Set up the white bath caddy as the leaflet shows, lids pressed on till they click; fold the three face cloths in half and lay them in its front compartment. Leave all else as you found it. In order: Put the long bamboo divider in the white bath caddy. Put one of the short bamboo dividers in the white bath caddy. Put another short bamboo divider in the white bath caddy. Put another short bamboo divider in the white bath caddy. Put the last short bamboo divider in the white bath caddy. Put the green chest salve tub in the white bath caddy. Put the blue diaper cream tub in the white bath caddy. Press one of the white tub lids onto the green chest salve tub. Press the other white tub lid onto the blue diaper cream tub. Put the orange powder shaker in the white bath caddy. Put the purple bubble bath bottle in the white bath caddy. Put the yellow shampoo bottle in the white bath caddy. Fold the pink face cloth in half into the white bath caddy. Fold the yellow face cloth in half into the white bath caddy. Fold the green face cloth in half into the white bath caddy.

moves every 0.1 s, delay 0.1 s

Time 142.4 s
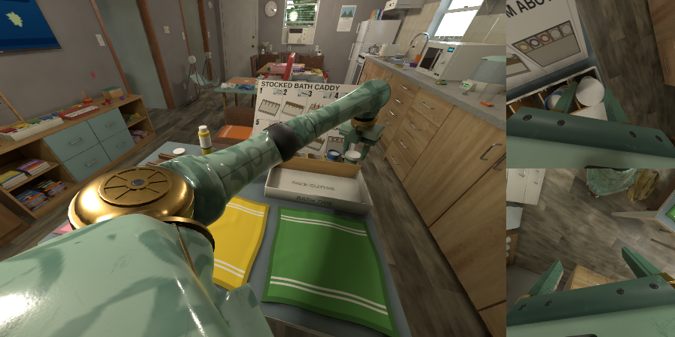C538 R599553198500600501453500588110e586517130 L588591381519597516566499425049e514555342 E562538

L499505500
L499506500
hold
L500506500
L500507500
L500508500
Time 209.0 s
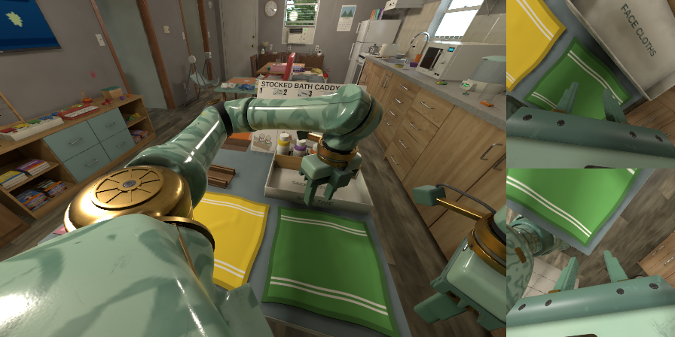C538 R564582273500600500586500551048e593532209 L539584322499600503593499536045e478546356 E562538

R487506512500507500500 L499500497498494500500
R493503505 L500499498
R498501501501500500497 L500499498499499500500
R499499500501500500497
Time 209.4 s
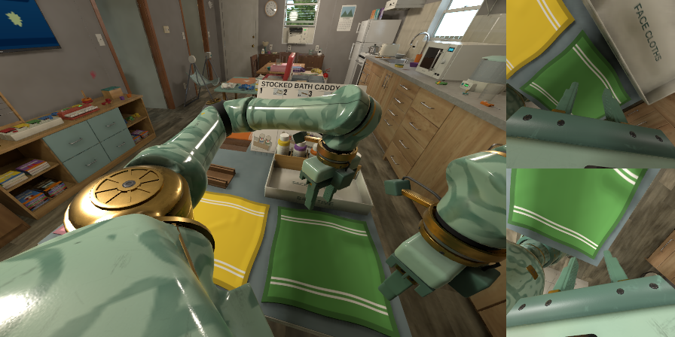C538 R560585277500600499590500543048e591534213 L539585321500600501590500543045e478546356 E562538

R499499499
hold
L500500500
hold
R500500500
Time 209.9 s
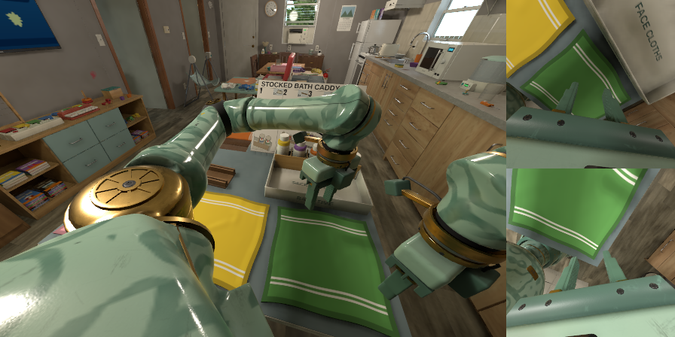C538 R560585277500600500590500543045e591534213 L539585321500600500590500544045e478546356 E562538

hold
B500500501
B496500510
B489501527
B483502543
B479502554
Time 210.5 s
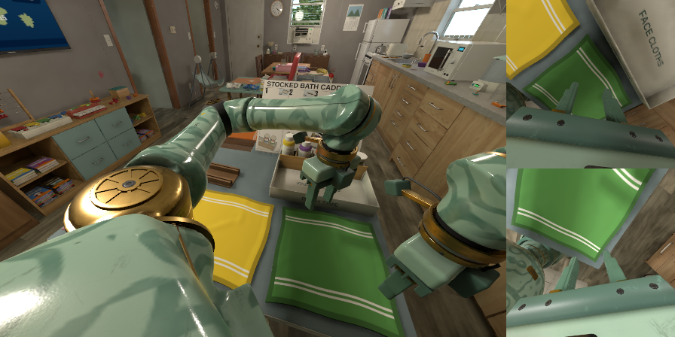C538 R559585277499600500590500543045e590534215 L538585321499600500590501544045e473546356 E562538

B478501558
B480501552
B485501540
B491501524
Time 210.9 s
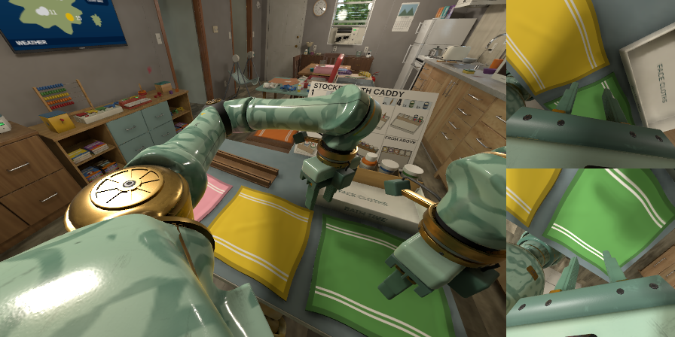C538 R560585277500600500590500543045e592534213 L539585321500600500590500544045e478546356 E562538

B496503511
B497508513
B496515524
B494523537
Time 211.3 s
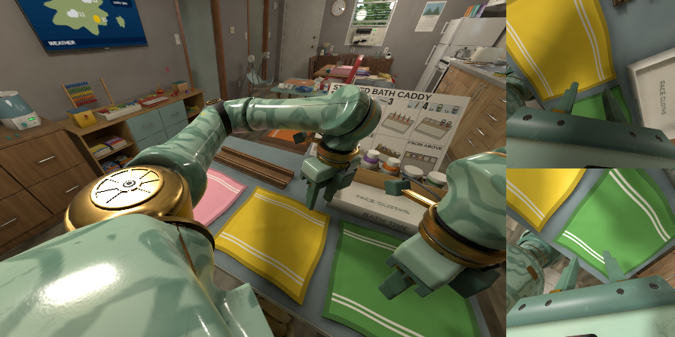C538 R559585277499600500590500543045e590534216 L538585321499600500590500544045e474546358 E562538

B491530548
B489535557
B487539564
B486543569
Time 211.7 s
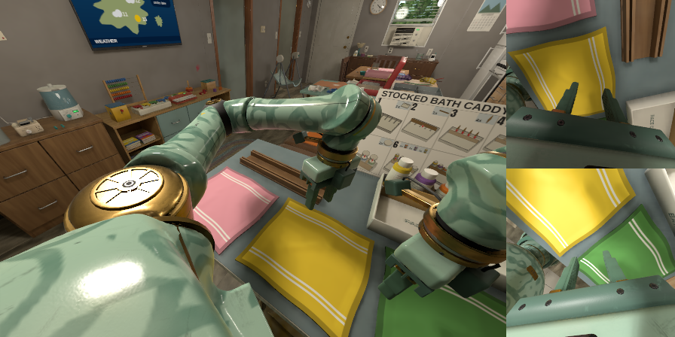C538 R560585277500600500590500543045e589534218 L538585321499600500590500544045e472546358 E562538

B486543571
B486542570
B486541566
B488538560
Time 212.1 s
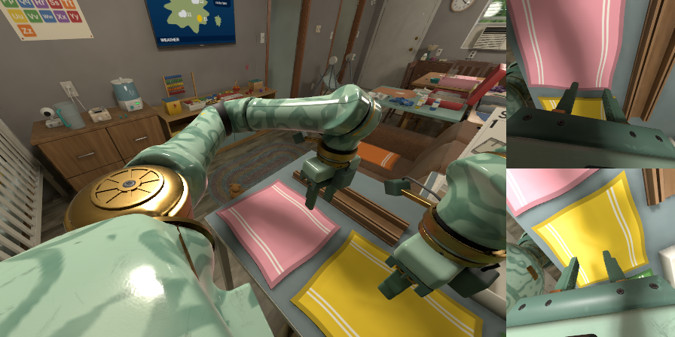C538 R560585277500600500590500543045e589534218 L539585321499600500590500544045e472546358 E562538

B490532552
B492526543
B494518530
B497510516
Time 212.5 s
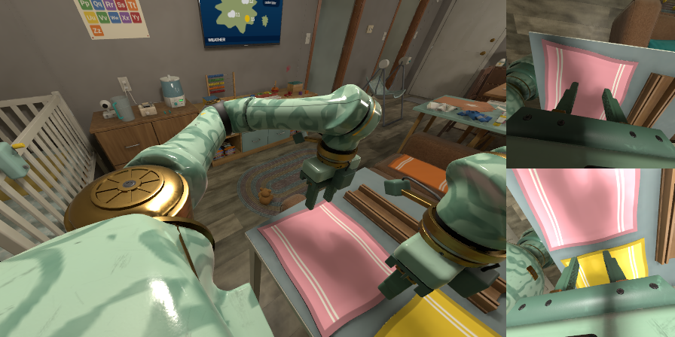C538 R560585277500600500590500543045e592534213 L539585321500600500590500544045e478546356 E562538

hold
R502500498500500500500
hold
hold
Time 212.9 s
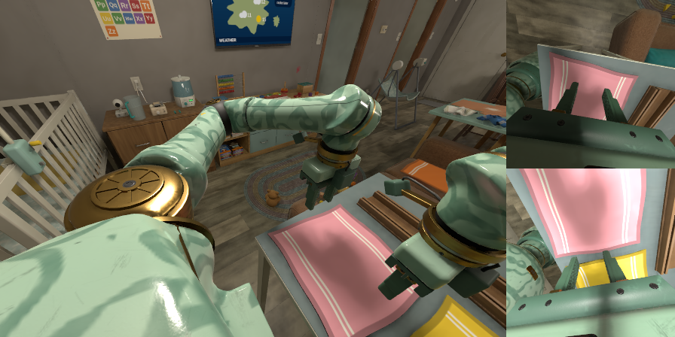C538 R560585277500600500590500543045e591534213 L539585321499600500590500544045e477546357 E562538

E498501
E486504
E461510
E428519
